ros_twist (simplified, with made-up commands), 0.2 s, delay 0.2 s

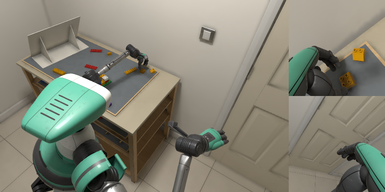R 469 -356 330, 27 0 -96, 96 1 27, 96, tips 15 -12 123, 21 106 124, 4 106 125, -13 107 122, -28 104 102. L 728 454 65, 0 0 -100, -94 -33 0, 42, tips 15 -18 124, 24 -75 125, 7 -75 125, -10 -41 66, -22 -39 59. Base. Camera 0 -565 1071, 41 55 -73, 82 -58 2

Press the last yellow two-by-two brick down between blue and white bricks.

right_twist: {linear: {x: 0.000, y: 0.000, z: 0.000}, angular: {x: 0.00, y: 0.00, z: 0.00}}
right_gripper: {position: 0.096}
right_thumb: {thumb_x: 0.000, thumb_y: 0.000, thumb_z: 0.000}
right_index: {index_x: 0.000, index_y: 0.000, index_z: 0.000}
right_middle: {middle_x: 0.000, middle_y: 0.000, middle_z: 0.000}
right_ring: {ring_x: 0.000, ring_y: 0.000, ring_z: 0.000}
right_little: {little_x: 0.000, little_y: 0.000, little_z: 0.000}
left_twist: {linear: {x: 0.000, y: -0.002, z: -0.043}, angular: {x: 0.00, y: 0.00, z: 0.00}}
left_gripper: {position: 0.031}
left_thumb: {thumb_x: 0.000, thumb_y: -0.007, thumb_z: 0.000}
left_index: {index_x: 0.000, index_y: 0.014, index_z: 0.000}
left_middle: {middle_x: 0.000, middle_y: 0.008, middle_z: 0.000}
left_ring: {ring_x: 0.000, ring_y: 0.000, ring_z: 0.000}
left_little: {little_x: 0.000, little_y: 0.000, little_z: 0.000}
cmd_vel: {linear: {x: 0.000, y: 0.000}, angular: {z: 0.00}}
